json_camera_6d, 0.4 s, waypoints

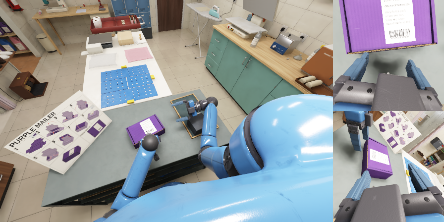R 59 11 783, -95 27 15, -30 -93 -22, 94. L -105 187 775, -14 20 97, 96 -19 18, 94. Base. Camera 817, 0 -60 -80
{"right": {"position": [0.059, 0.011, 0.783], "rotation": [-0.081, 0.252, -0.964, -0.300, -0.929, -0.217], "gripper": 0.094}, "left": {"position": [-0.105, 0.187, 0.775], "rotation": [-0.221, -0.961, 0.163, 0.965, -0.191, 0.182], "gripper": 0.094}, "base": [0.000, 0.000, 0.000]}

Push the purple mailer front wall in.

{"right": {"position": [0.059, 0.011, 0.784], "rotation": [-0.082, 0.251, -0.964, -0.300, -0.929, -0.217], "gripper": 0.094}, "left": {"position": [-0.113, 0.200, 0.811], "rotation": [-0.502, -0.865, -0.004, 0.847, -0.493, 0.200], "gripper": 0.094}, "base": [0.000, 0.000, 0.000]}
